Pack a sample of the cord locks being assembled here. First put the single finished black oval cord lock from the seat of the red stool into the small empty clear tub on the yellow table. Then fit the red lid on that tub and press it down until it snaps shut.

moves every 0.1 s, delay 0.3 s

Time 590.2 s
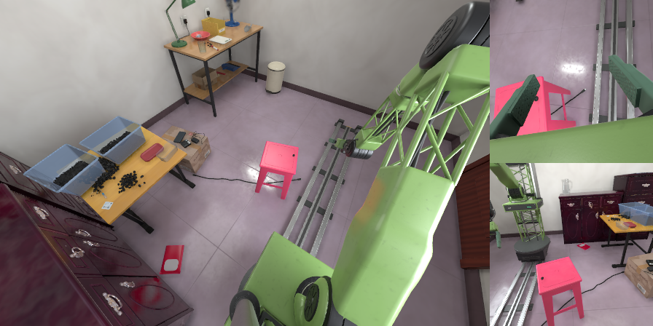C555 R646690423518562576596507472104e624537355

hold
B500500505
B500500518
B500500535
B500500550
B500500560
B500500564
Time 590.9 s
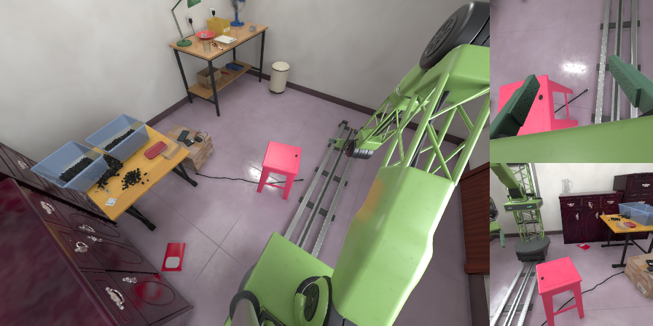C555 R646690423518562576596507472104e624537355

B500500564
B500500558
B500500547
B500500532
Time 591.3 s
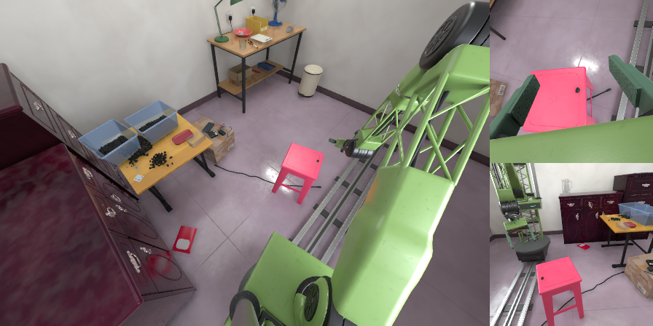C555 R646690423518563576596507472104e624537355

B500500514
hold
hold
hold
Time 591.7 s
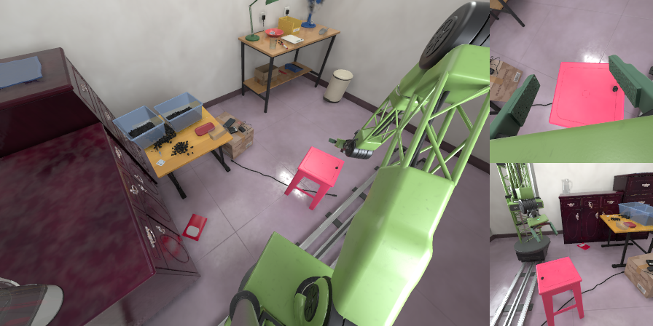C555 R646690423518563576596506472104e624536355

hold
R500502500499500503460
R501505499498500506460
R502509498497501509460
R501513498496501512460
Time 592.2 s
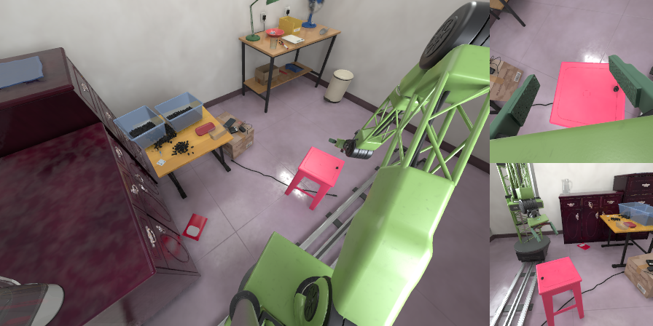C555 R646690423518562576596507472104e624536355

R502516498493501513460
R503517497491502514460
R503518496490503514473
R504520495488504512500
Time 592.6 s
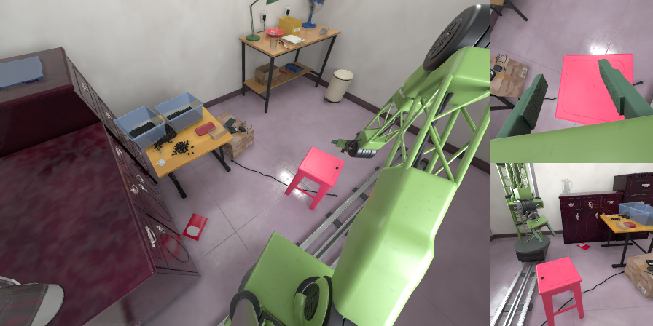C555 R647694422509569572593520470061e629538354

R505521495487504510500
R506521495486505508500
R507522494485507504500
R507521494485507501500
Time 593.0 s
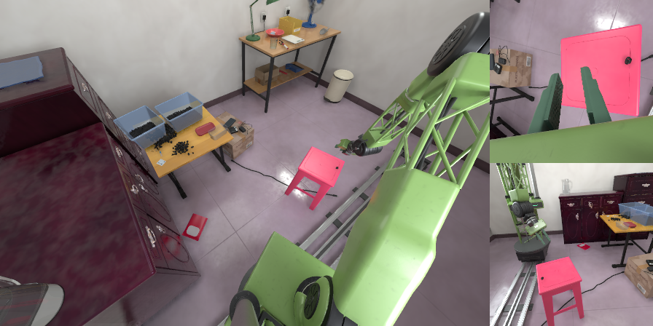C555 R648703420497580559586532461027e633542354

R508521494486507499500
R509520494487508497500
R509519496489509494500
R511520496490510492500
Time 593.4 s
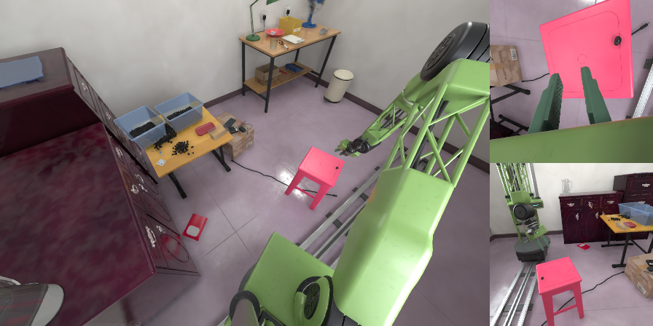C555 R651712418497591541580526446027e632547358

R509519495491509492500
R507512496494506493500
R505507499498504494500
R504507500500503495500
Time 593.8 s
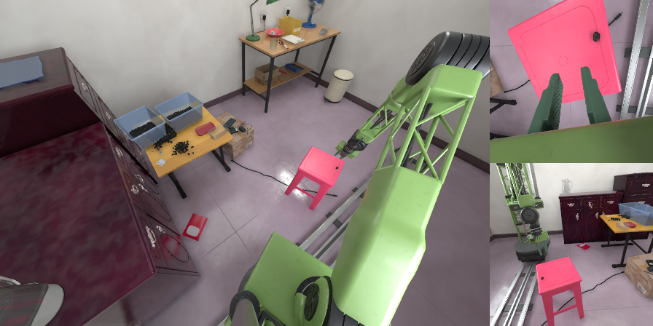C555 R656721415511596525573509433027e629553364

R504508499500503495500
R505507499500504494500
R506509499499505493500
R508513498500506491500
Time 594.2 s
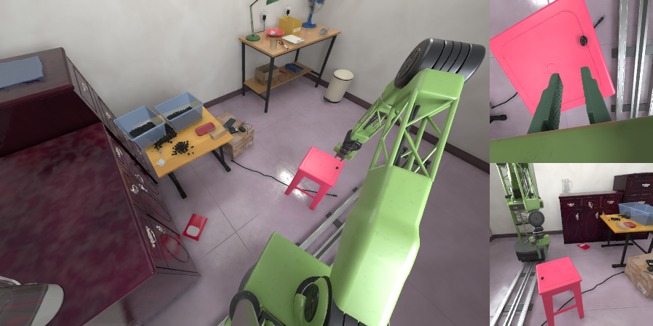C555 R658725415519596520569501428027e627556367

R508513498501506491500
R506510500502504494500
R504504500502502496500
hold
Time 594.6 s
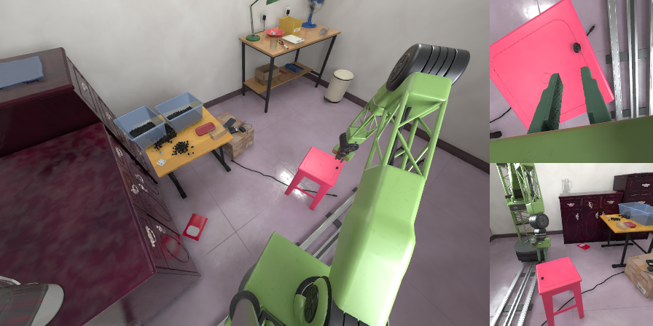C555 R661729414530594518564494423027e625560370

hold
hold
R500501500
R502506500
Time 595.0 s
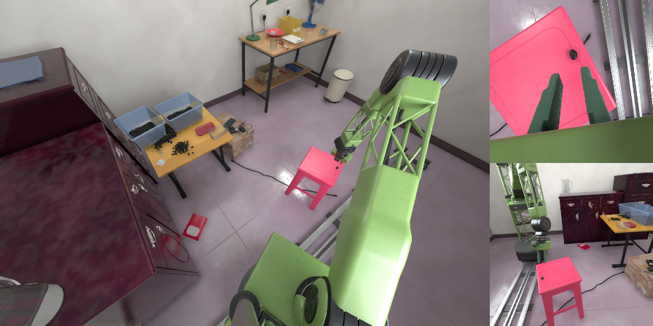C555 R663732414537591518561492421027e625563372

R505513501501500501500
R508521502502501502500
R511526502503501502500
R512528503504500502500
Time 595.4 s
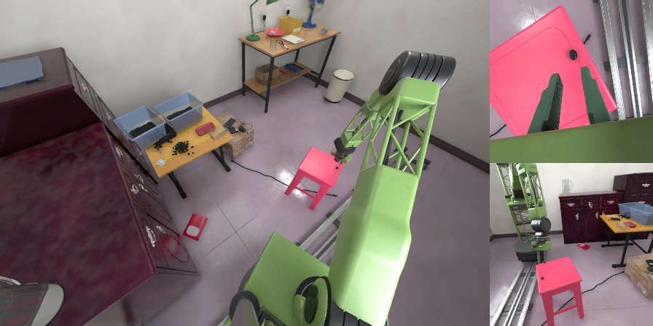C555 R663733414537591519561492421027e625564372

R511527503504500502500
R508521502
R506514501502501501500
R503506500
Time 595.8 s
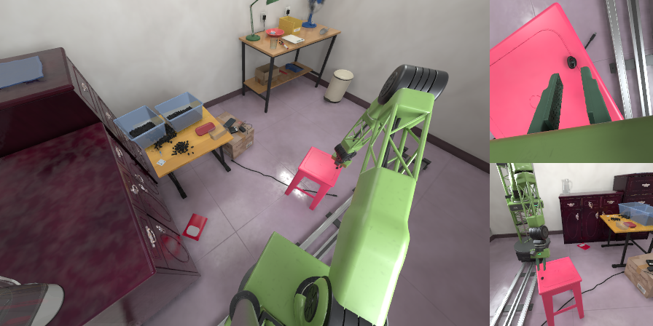C555 R668745415534591523560497420027e631574374

hold
hold
hold
R503506504
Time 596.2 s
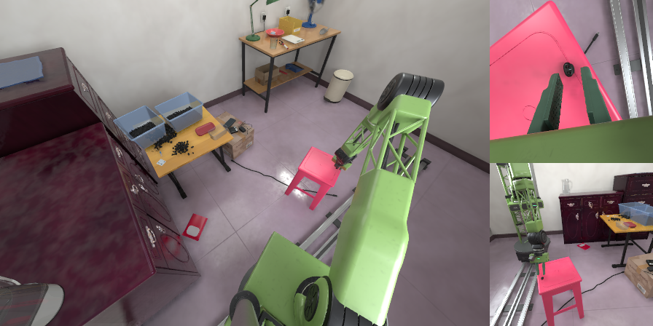C555 R670750416533591524559500419027e635581374

R506512507
R507514507
R506511507500499500490
R504508504
R502504502
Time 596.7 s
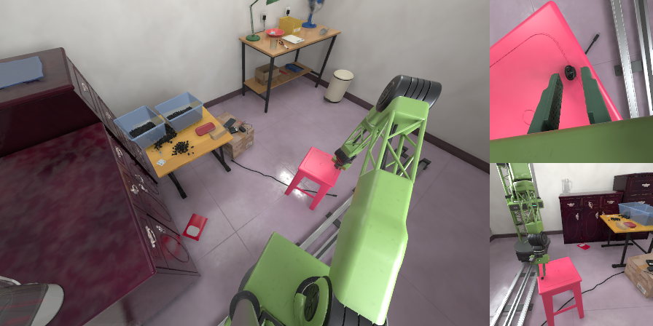C555 R672753418533591524559500419027e636585375

R501501500
hold
hold
R500500500500500500493
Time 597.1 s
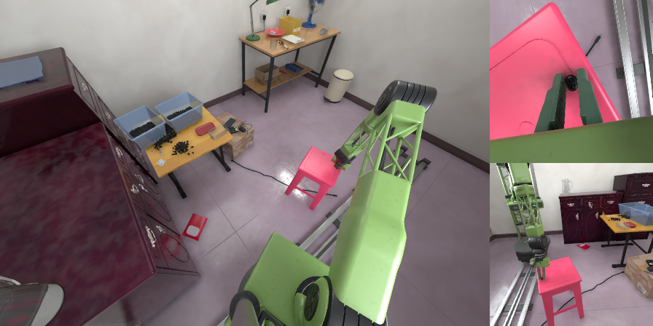C555 R673756419533591524560500420017e637588375

hold
hold
hold
hold
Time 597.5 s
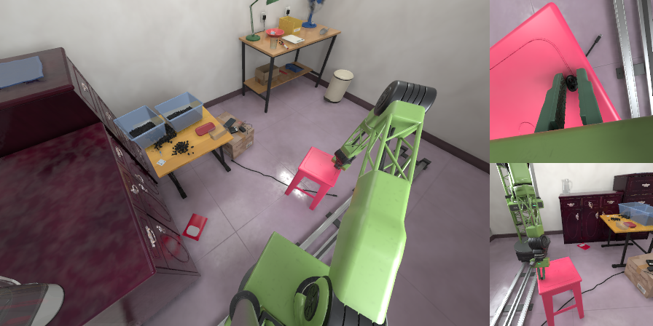C555 R673756419533591524560500420014e637588375

R500500500500500500497
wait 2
R500492500
R500483500500501500500
R502471502501504500500
R505465503501507500500
R509461505501509500500
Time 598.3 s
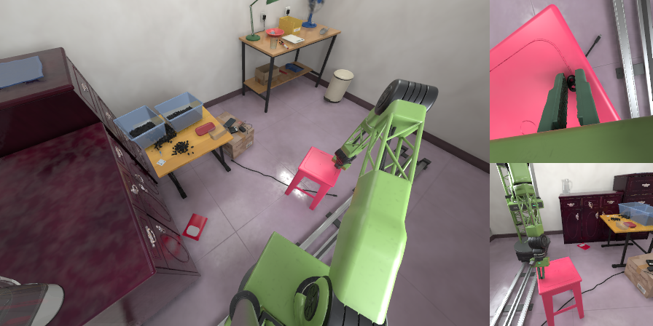C555 R673753419533591524559500420013e637584375

R511463506501511500500
R514468508502511500500
R515472509502510501500
R517476510501510501500
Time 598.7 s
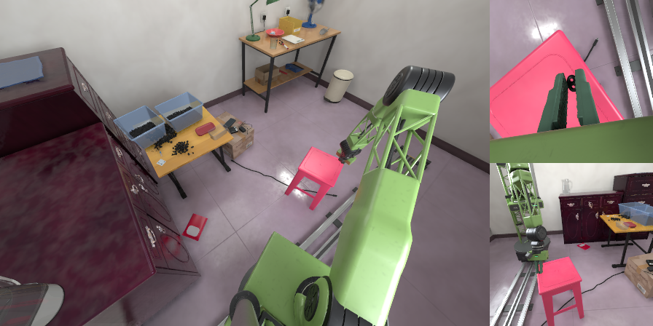C555 R676739421535591522550501414013e635574372

R520478512501511500500
R522479513501511500500
R525479515502511500500
R526478516502511500500
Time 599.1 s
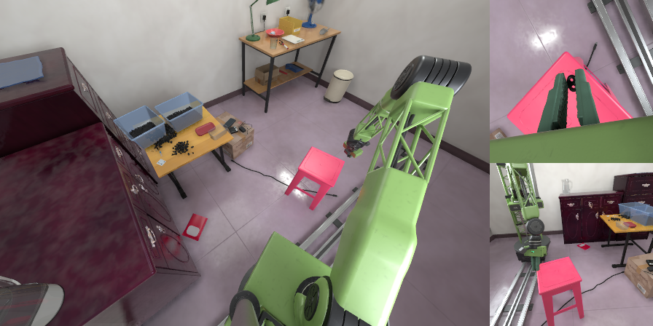C555 R683726425538591518536504407013e634566368

R529476518502513500500
R532472521502514500500
R532473520502514500500
R529476518502513500500
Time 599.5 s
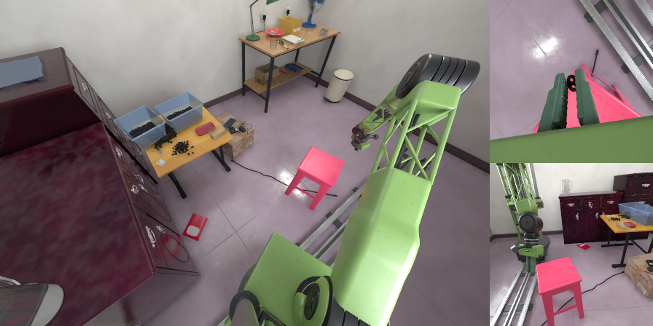C555 R696715433541590513516507402013e636564366

R523482514502510500500
R516487509501506500500
R508493505501503500500
R503497502
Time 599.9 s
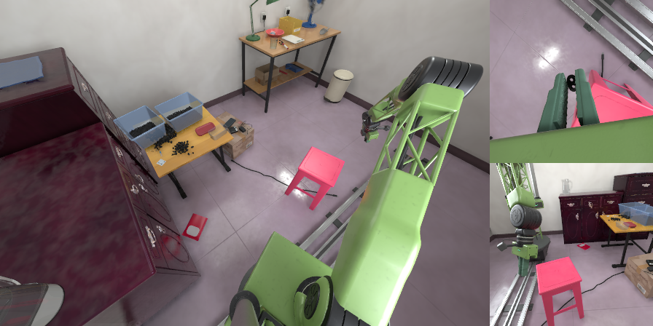C555 R708706440542590508499509400013e639566366

R500500500
hold
hold
B501500503
B502499509
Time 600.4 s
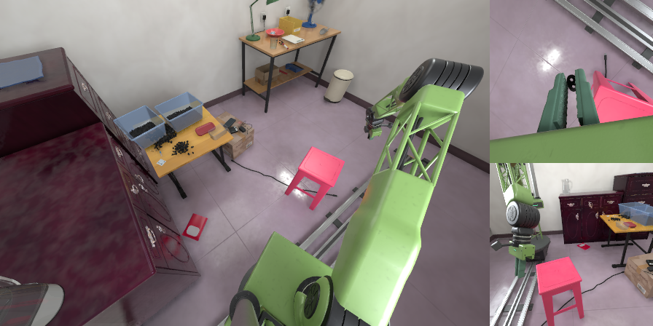C555 R711703442542590507495510401013e640567365

B503498518
B505498528
B508498536
B509496544
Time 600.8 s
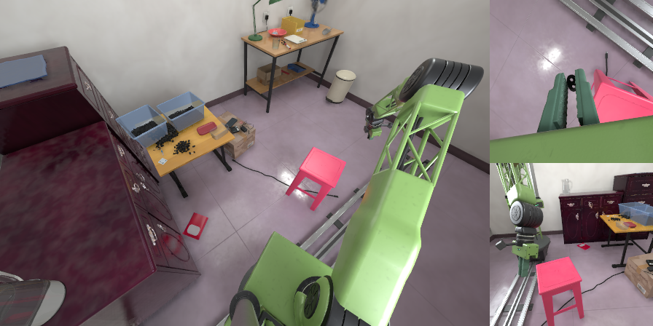C555 R711703442542590507495510401013e641567365

B510494551
B512494557
B513493563
B514492568
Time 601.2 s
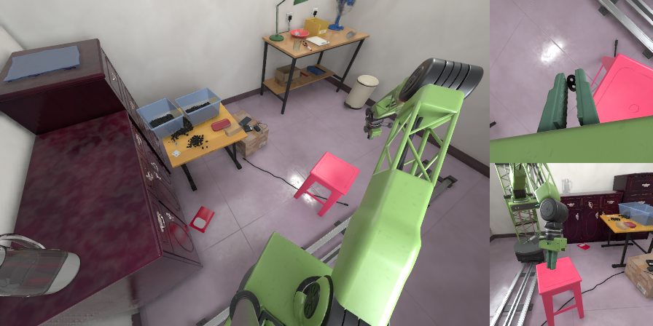C555 R710703442542590507495510401013e642567363

B515491573
B515488577
B514487579
B514487580
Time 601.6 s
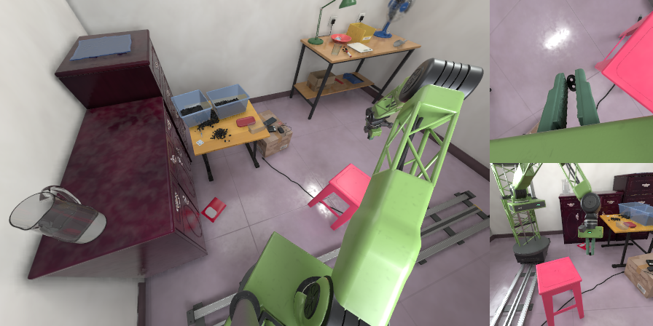C555 R711703442542590507495510401013e643567362

B513486580
B512484580
B511484579
B510484576
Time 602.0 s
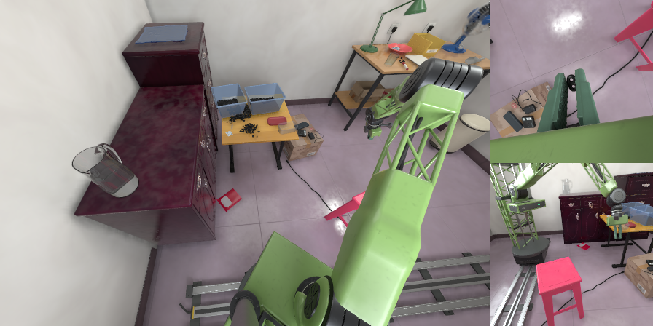C555 R711703442542590507495510401013e643567362

B508485573
B507485568
B505486563
B504488558
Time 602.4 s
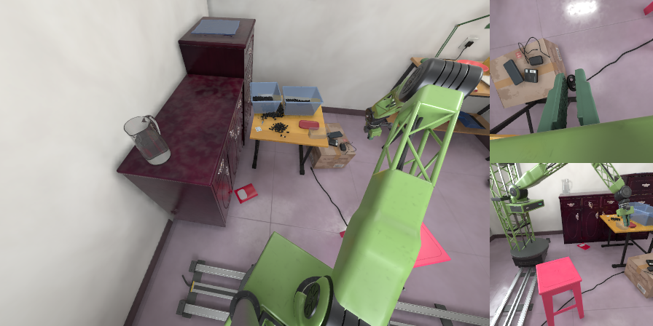C555 R711703442542590507495510401013e640567365

B503489551
B502491544
B502492536
B501494528
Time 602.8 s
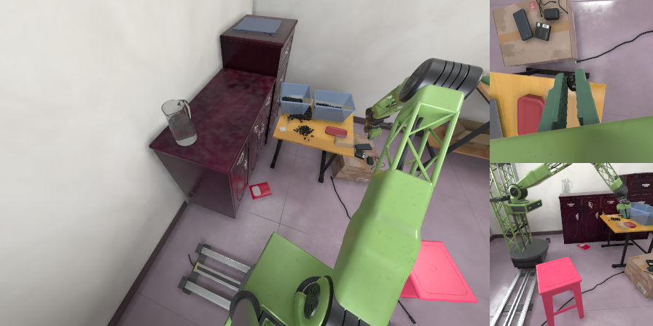C555 R711703442542590507495510401013e640567365

B500496519
B500498510
hold
hold
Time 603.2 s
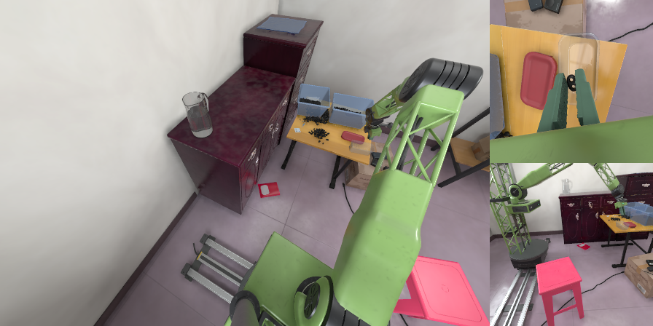C555 R711703442542590507495510401013e641567365

hold
hold
R503507500
R507516499
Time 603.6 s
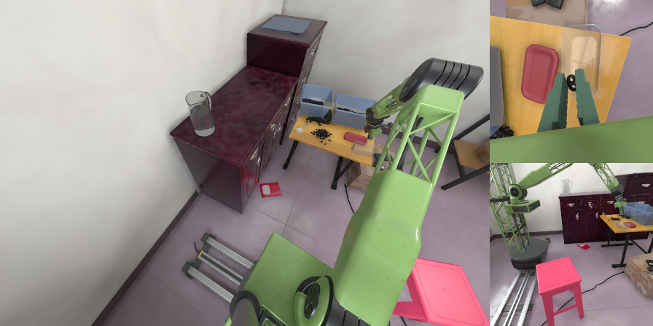C555 R711703442542590507495510401013e640567365

R511528498
R512535498
R510542499
R507545499
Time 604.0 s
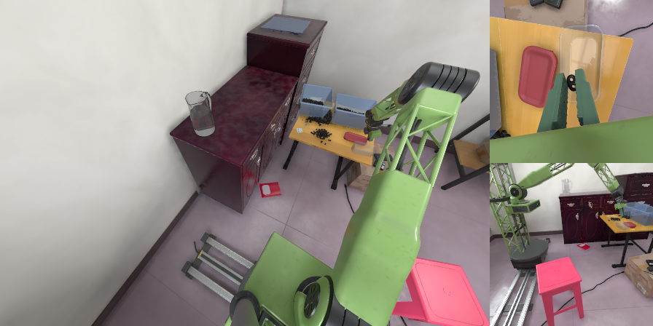C555 R713708441542590507495510401013e641569366

R504539500
R501530500
R500521500
R500516500500500500510
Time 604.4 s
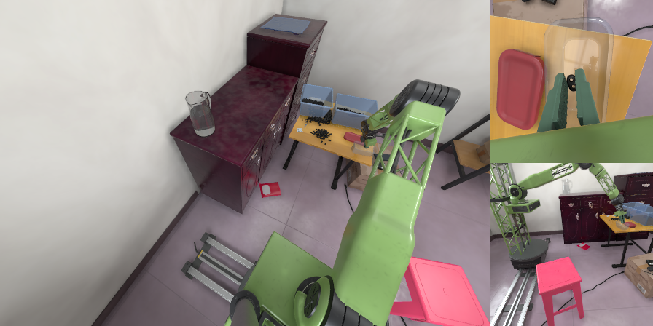C555 R717726441542590507495510401013e646584369

R500508500
hold
hold
hold
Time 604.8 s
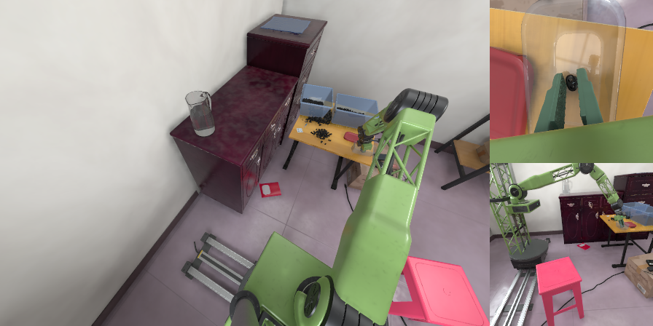C555 R717735441542590507495510401021e648592371

hold
R501493500
R501484500
R500471500
R499464500500501500500
R499459502500506500500
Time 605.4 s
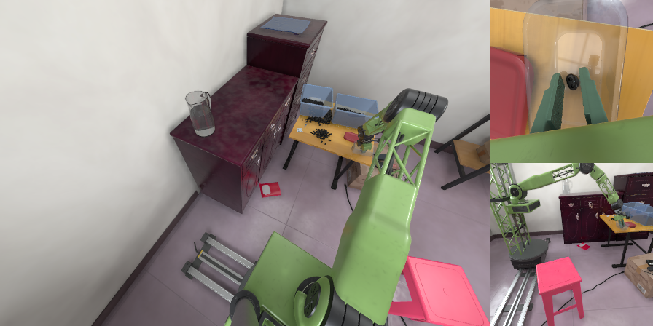C555 R717733441542590507495510401023e647590370

R499461507500511500540
R496473519500514499540
R492487532499516499540
R489498541499517500540
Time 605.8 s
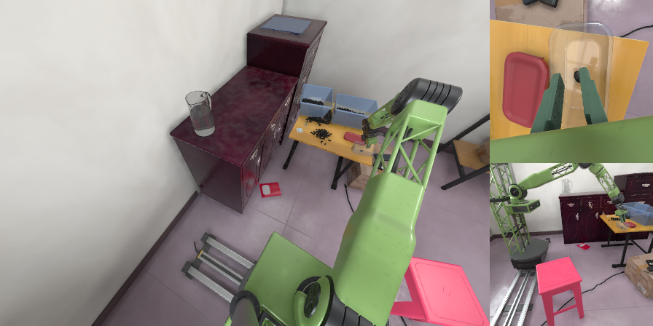C555 R717717442543590505489511401023e644579368

R490501544500517499540
R490502541500515499540
R491503536500513499526
R493501527500510499500
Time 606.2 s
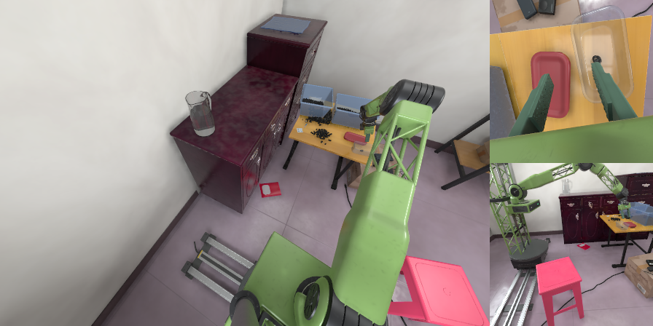C555 R714711454543590495468510406063e639588374

R495503518500507499500
R499501509
hold
hold
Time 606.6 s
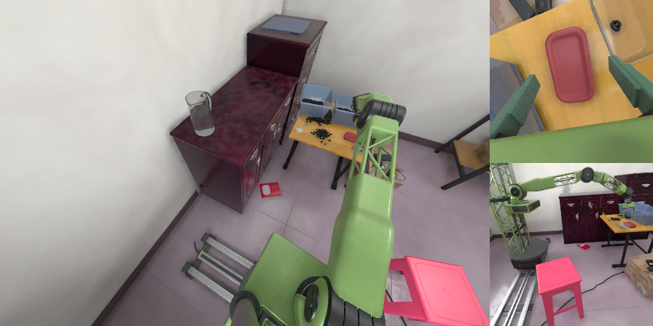C555 R709712469542590486450510414103e634612382

R500501500500500500500
hold
R500501500
R503506498
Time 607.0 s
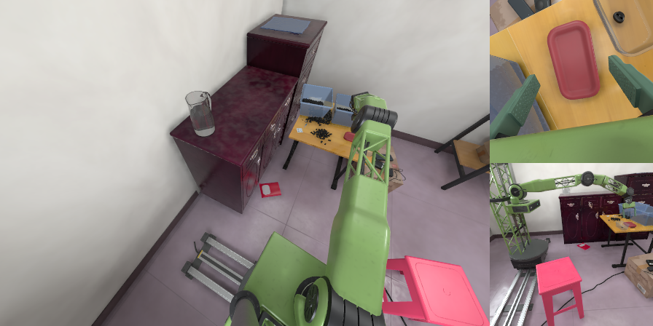C555 R709712472542589485448510416103e634617384

R507513496500501500500
R512523495
R515529495
R515531494
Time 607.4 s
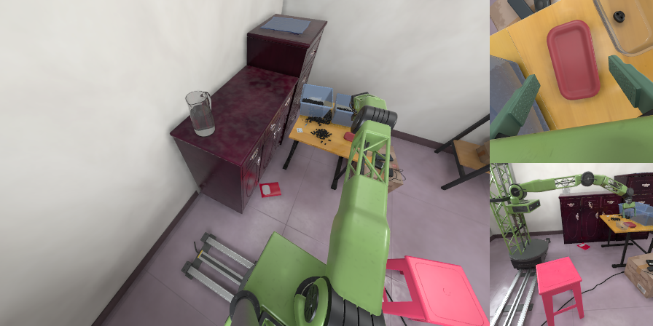C555 R710713471542589485447510416103e634618384

R513525495
R509519497
R506515498
R504509499
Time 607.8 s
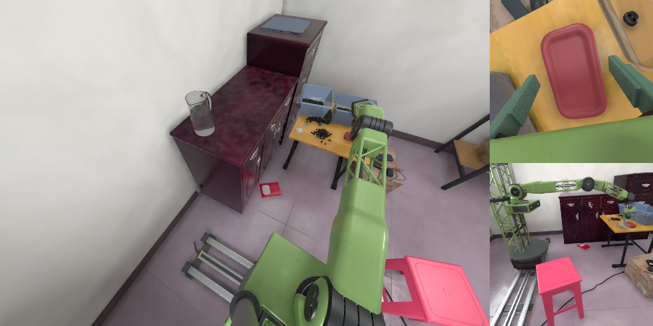C555 R715725469542590484446510416103e638630382

hold
hold
R500500500500500500485
hold
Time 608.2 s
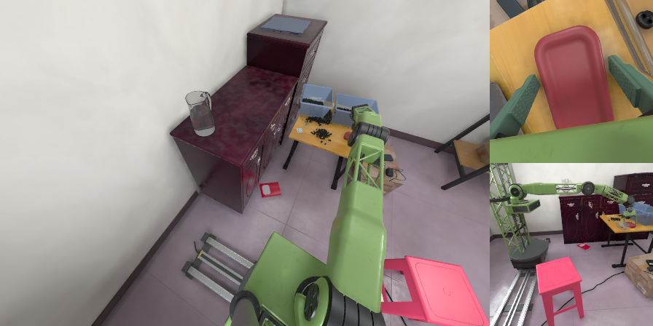C555 R719731468542590484447510416103e640638381

hold
hold
hold
R500500500500500500495
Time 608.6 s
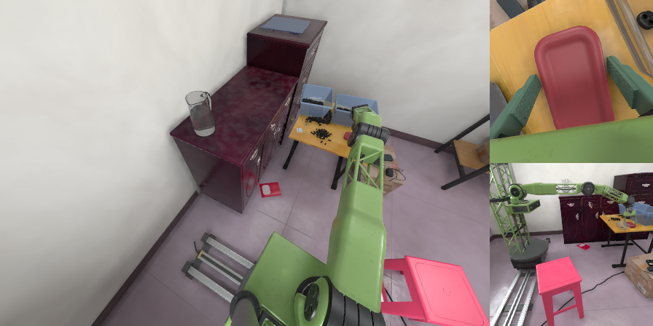C555 R719731468542590484447510416092e640638381

hold
hold
R497493501
R493485503
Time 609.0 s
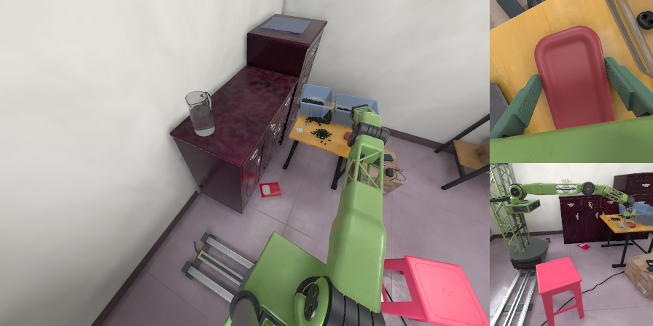C555 R719731468542590484447510416091e640638381

R488474505
R485468505
R484463504502498501500
R485464503504496502500
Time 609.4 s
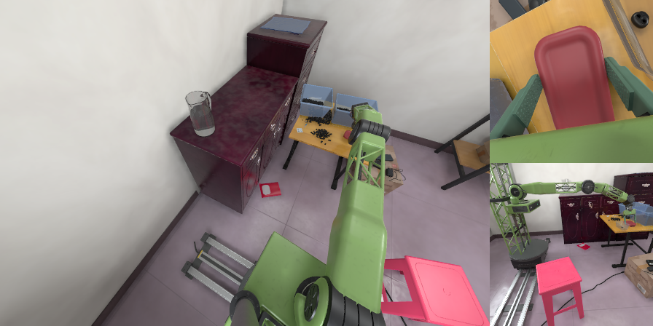C555 R717727469542589485447510416091e639634382

R494472493506494502500
R505486480507493503500
R513493470508492503500
R516499465508492503500
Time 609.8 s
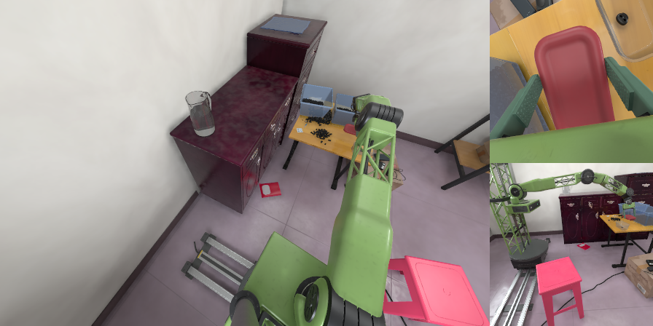C555 R710711469541591492452514414091e636606381

R518501463508492503500
R518503465507493503500
R515502470506494503500
R511501479504496502500
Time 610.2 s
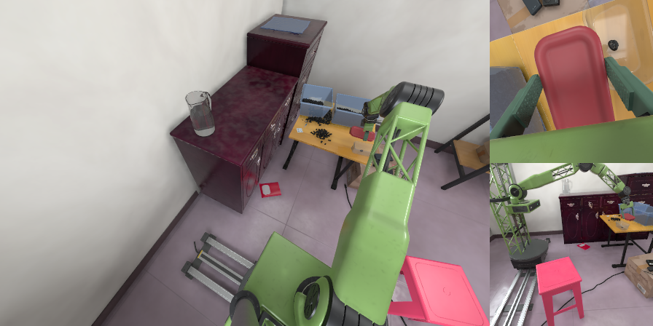C555 R716710457538592506460522411091e641588373

R507501487503497501500
hold
R501500498
hold
